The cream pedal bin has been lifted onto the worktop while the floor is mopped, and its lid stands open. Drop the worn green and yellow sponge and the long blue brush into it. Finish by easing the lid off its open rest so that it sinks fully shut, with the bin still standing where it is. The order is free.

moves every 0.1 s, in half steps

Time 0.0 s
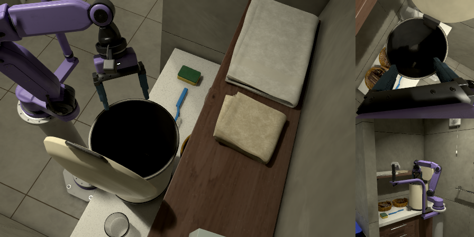C563 R480655337519588456406504467094e404620355

R500500500500500500497
R504504512497498498500
R512512531489494495495
R521522550483492494500
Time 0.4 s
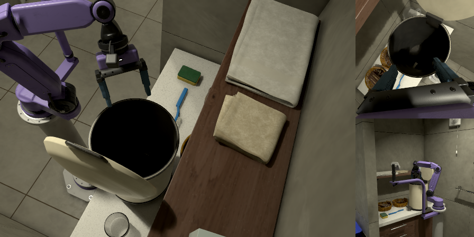C563 R482657342522584451407504465094e404620355

R530530565481488493500
R536538576479486492500
R540544581479484492500
R541550583482484491500
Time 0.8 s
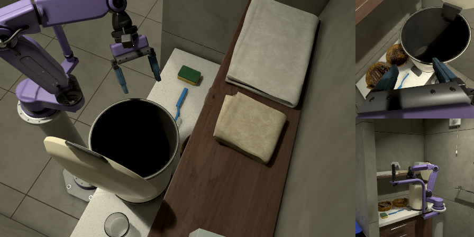C563 R490666359533574441411503454089e411619358

R542556582484484492497
R543560580485482493500
R543560580488482493500
R542562577491482495500
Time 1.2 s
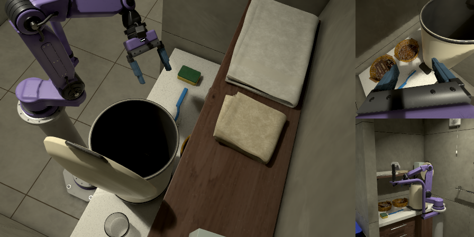C563 R499679376544565439418502443086e424617369

R541564574493482496500
R541566574493482496500
R542568577493482496500
R540570576494482494500
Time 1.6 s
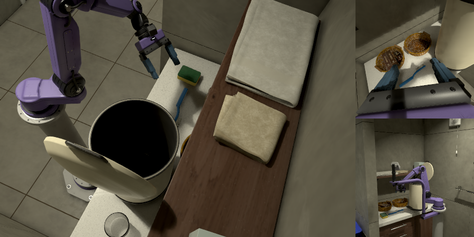C563 R509694393554560441426501432086e438619386

R540570573496482495500
R540570573498482496500
R540570573497482498500
R539572575495480497500
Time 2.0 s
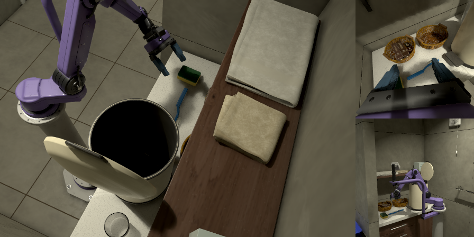C563 R517710409564556447436500423086e450626403

R540572573496480495500
R540572573498480496500
R537572574498480496500
R536570569499482495500
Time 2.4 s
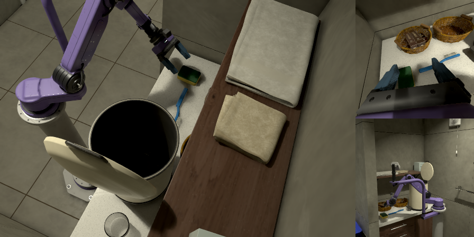C563 R525726426572553456448500415086e459639419

R532564562499484495500
R527552552499486497500
R521540539498488499500
R514526523498492499500
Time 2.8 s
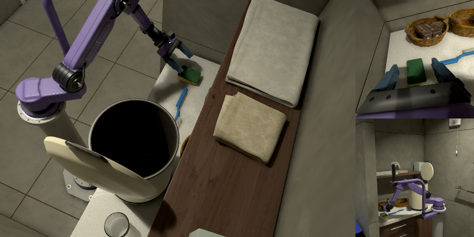C563 R531737436577551462456499410086e464651428

R505510510
hold
hold
R503502499
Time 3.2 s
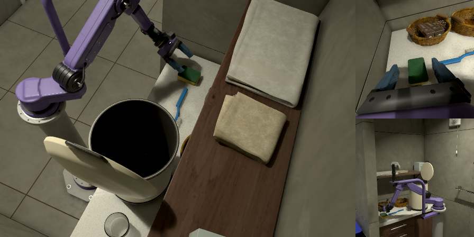C563 R531738436578550463457499410086e465652429

R513514494
R526532488500502500500
R537552485
R540562484501504498500
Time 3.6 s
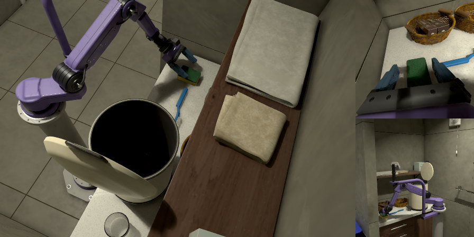C563 R537746434577550461456500410086e469658429

R526556488
R508542498
R502528501
R500516500
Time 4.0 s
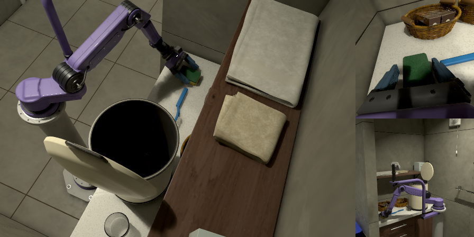C563 R540755433577550461455500411086e473667430

R500506500
hold
R499500502499500502460
hold
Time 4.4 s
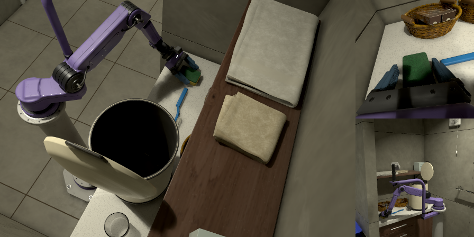C563 R540755433577550461455500411086e473668431

hold
hold
R498502499
hold
R498500499
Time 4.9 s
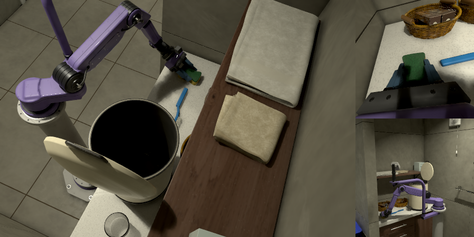C563 R539755433577550461455500411049e473668431

R499488497
R499472495
R497452486502500501500
R492440479502502501500
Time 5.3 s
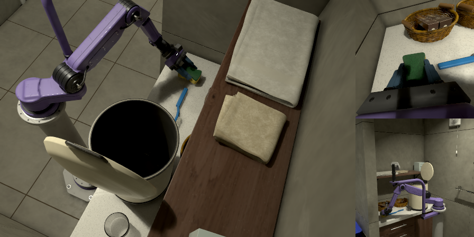C563 R539749432577551461455500411048e472662428

R491446476
R492460479499502502500
R497478486
hold
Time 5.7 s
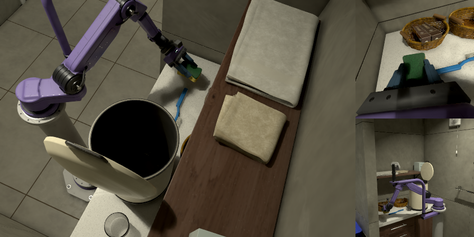C563 R537740427576552460454499411048e470653424

hold
R500500500
R498496499500502500496
R496482488
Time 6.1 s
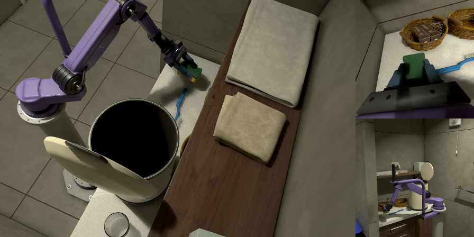C563 R537739427575552459453499412048e470653424

R491466473501502503500
R486450458501504503500
R483438447500506504496
R479430438500506504500
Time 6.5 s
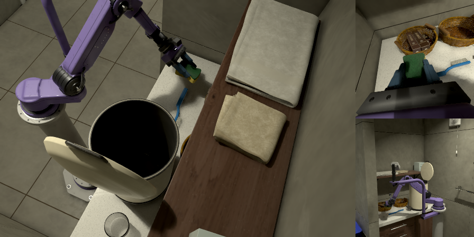C563 R534727417573554458451498413045e466643416

R477426434501506505496
R475424433502506504500
R474424431501506503500
R474426431500506504496
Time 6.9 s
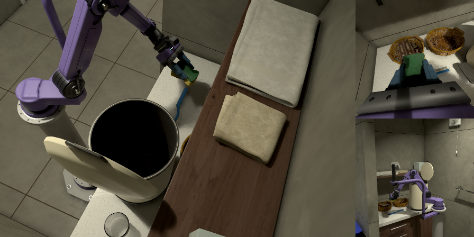C563 R528711402569557456447498415042e457629400

R474426431500506504500
R474426431501506503500
R473424432502506501500
R474424435500506500496
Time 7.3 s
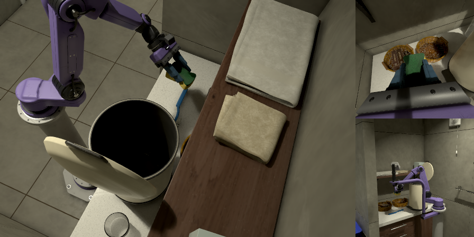C563 R522694387567558454444498417041e444620384

R471424436499506502500
R471424436
R471424433500504500500
R470428430500506500496
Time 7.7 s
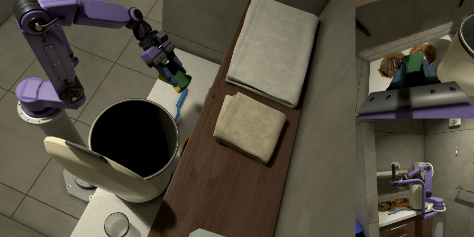C563 R516677372565559452442497419040e428617369

R468432429500506500500
R466436425501504503500
R463444422501504503500
R460458415502506504496
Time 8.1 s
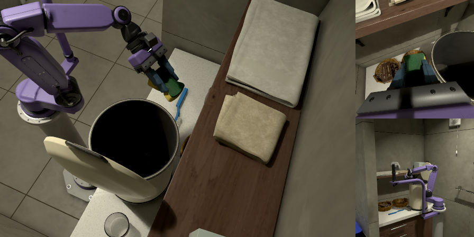C563 R508664356562561450439497421038e413619359

R456472410503506507500
R456490407502506508500
R456508407504506509500
R457526408505506510496
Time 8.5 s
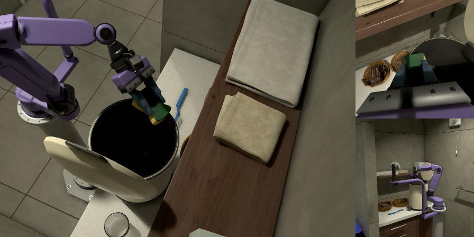C563 R498663335556566450436496423037e401621353

R459536414507504511500
R463546426505504510506
R469548439504504509500
R478546456503502507506
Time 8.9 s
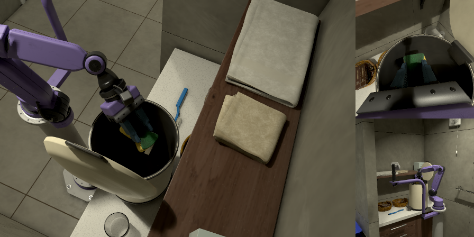C563 R491673320549572451434494425036e396621352

R486540473502502504540
R494528487501502503540
R499516497502500501540
R500506500500500500535
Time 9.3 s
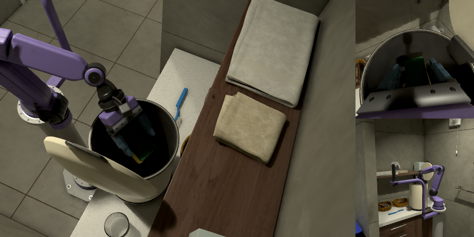C563 R490679317548573452434494425076e397620352

hold
hold
R500500500
hold
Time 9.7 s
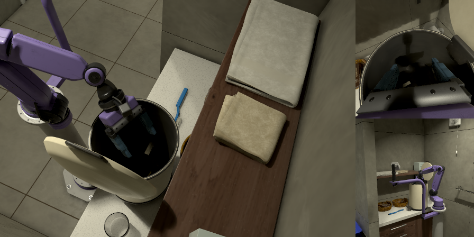C563 R490679317548573451434494425086e397621352

hold
hold
R502480508508504495488
R504458516514510488476
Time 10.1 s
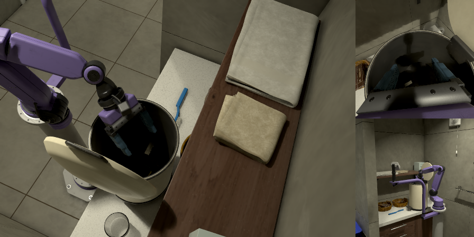C563 R490676318549573453432498427085e397621352

R507452527527520479500
R509458538538528472478
R512464545545534469500
R512468549550536467500
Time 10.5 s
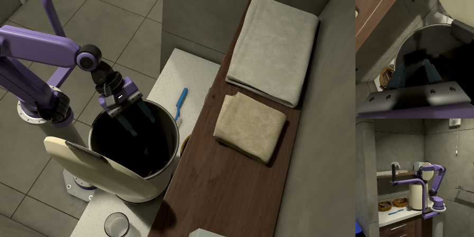C563 R492667327555575463421533448050e394622353

R514474551553536471500
R514480551553538474500
R514486551554538477500
R514488551556538480500
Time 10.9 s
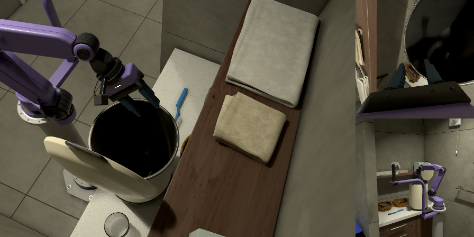C563 R495663338561576478421561492050e393623355

R515492552557538483500
R515496552558538486500
R515502552560538490500
R518506551561540493500
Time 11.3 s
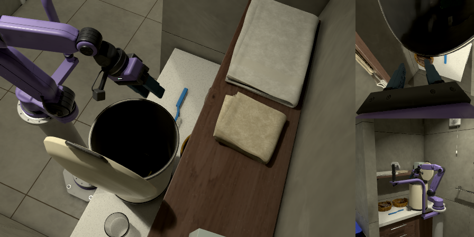C563 R498662350564576493433560543050e394623358

R518512551561540495500
R518516551559540499500
R521522550560540501500
R521528550561540504500
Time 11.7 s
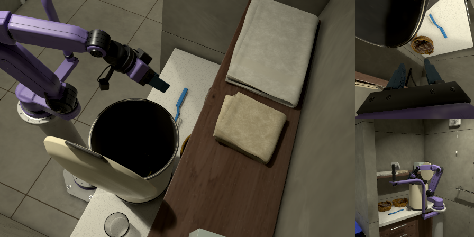C563 R503666361565576508453531583050e398622361

R521532550560538509500
R524536550558538512500
R522542549559540515500
R522544549558540517500
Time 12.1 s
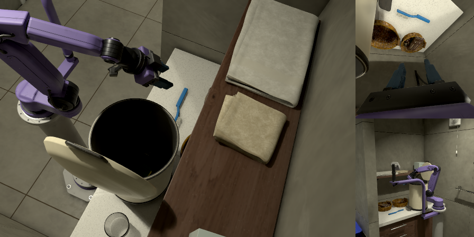C563 R508675372562575523481486597050e405620362

R523548547557538521500
R523552547555538524500
R522554549554538526500
R523556547552538530500
